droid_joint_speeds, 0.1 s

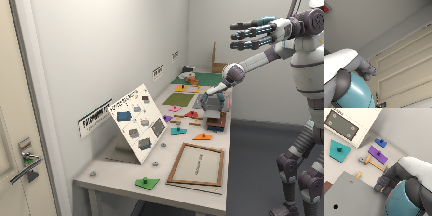R joints 60 49 -54 127 22 -104 87, 610 -217 100, 1 0 -100, 85 -53 1, 72, tips 20 11 153, 33 102 155, 9 106 155. L joints 68 23 2 114 11 -81 107, 839 366 588, 89 -45 -9, -43 -88 19, 119, tips 21 14 152, 30 -130 154, 6 -130 154. Torso joints 485. Base. Camera 1229 1035 636, -21 -91 -36, -97 23 -1

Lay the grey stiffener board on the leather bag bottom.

[-0.01, -0.12, -0.11, 0.08, -0.12, -0.14, 0.11, 0.52, 0.000, 0.000, 0.000, 0.000, 0.000, 0.000, 0.000, 0.000, 0.000, 0.03, 0.00, 0.00, 0.00, 0.00, -0.01, 0.00, 0.00, 0.000, 0.000, 0.000, 0.000, 0.000, 0.000, 0.000, 0.000, 0.000, -0.007, 0.000, 0.000, 0.00]
